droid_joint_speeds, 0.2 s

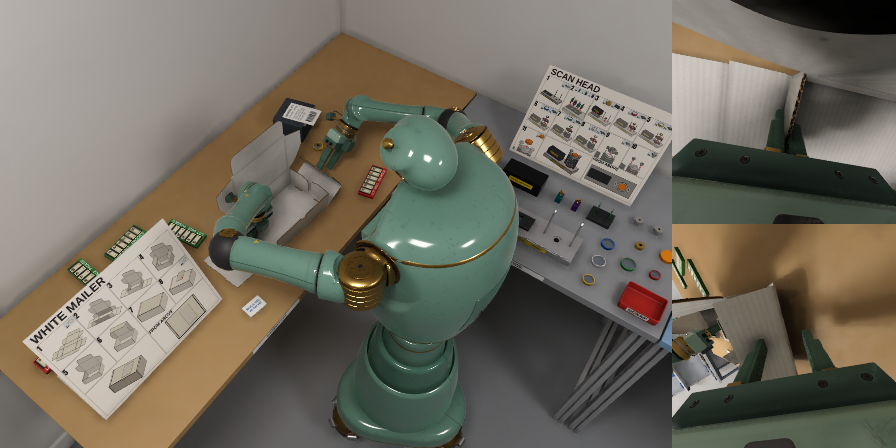R joints 46 46 -47 90 113 -79 52, 506 -188 926, 11 65 -75, -4 -75 -66, 50. L joints 92 24 -115 86 95 -69 86, 531 129 879, 19 0 -98, -3 -100 0, 2. Torso joints 366. Base. Camera -291 766 2301, 37 -46 -81, -78 -62 0

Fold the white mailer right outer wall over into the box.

[-0.09, -0.07, 0.04, 0.26, -0.39, 0.39, 0.17, 0.50, 0.00, -0.05, 0.05, -0.17, 0.32, -0.14, -0.18, 1.00, 0.000, 0.000, 0.000, 0.00]
